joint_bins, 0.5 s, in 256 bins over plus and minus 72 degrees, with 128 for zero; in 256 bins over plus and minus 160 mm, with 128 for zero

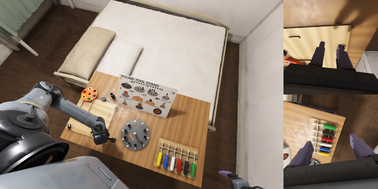R joints 78 82 -108 123 -65 -17 -8, 300 -400 318, 0 0 -100, -71 -71 0, 94. L joints 13 50 -92 104 -42 -70 -138, 75 307 85, -3 36 -93, -100 -9 0, 32. Torso joints 745. Base. Camera 204 34 1012, 29 22 -93, 61 -79 0

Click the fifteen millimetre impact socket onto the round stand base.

128 128 128 128 128 128 128 255 126 117 108 108 129 104 128 86 128 128 128 128
